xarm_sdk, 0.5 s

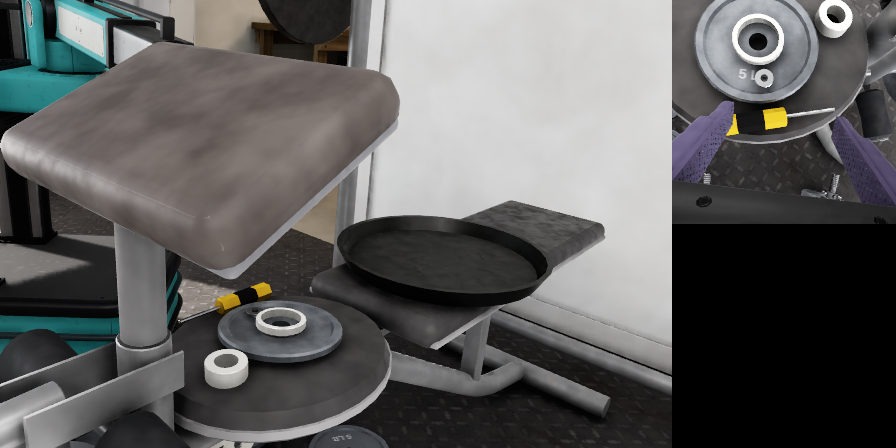R 496 -683 622, 19 -46 -87, -88 -47 6, 98. Camera 598 -1566 959, 8 94 -33, 100 -6 7
arm.set_servo_cartesian([495.9, -682.9, 622.4, 176.0, -29.9, -59.9])
arm.set_gripper_position(651)

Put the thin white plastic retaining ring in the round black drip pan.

arm.set_servo_cartesian([575.0, -760.1, 590.6, 178.7, -34.2, -69.8])
